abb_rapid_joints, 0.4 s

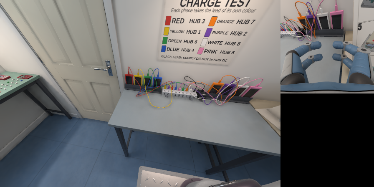R joints 72 57 81 -104 -75 144, 698 -547 971, 89 31 -35, 26 -95 -17, 26, tips 19 -21 131, 18 21 130, -18 21 130, -18 -21 131. Torso joints 438. Base. Head 9 42. Camera 282 203 1415, 73 11 -67, 15 -99 0
MoveAbsJ [71.7,57.1,81.4,-104.4,-75.4,143.8], vmax, fine, tool0;
g_MoveTo 25.6;
Set_thumb [18.7,-20.8,130.7];
Set_index [18.4,20.8,130.5];
Set_middle [-18.4,21.1,130.4];
Set_ring [-18.4,-20.8,130.7];
Set_torso [437.7];
Set_base [0.0,0.0,0.0];
Set_head [8.6,42.4];

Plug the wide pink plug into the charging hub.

MoveAbsJ [75.7,65.2,63.2,-114.8,-72.0,149.5], vmax, fine, tool0;
g_MoveTo 26.0;
Set_thumb [18.7,-20.9,130.7];
Set_index [18.4,21.4,130.6];
Set_middle [-18.4,21.1,130.9];
Set_ring [-18.4,-20.8,130.8];
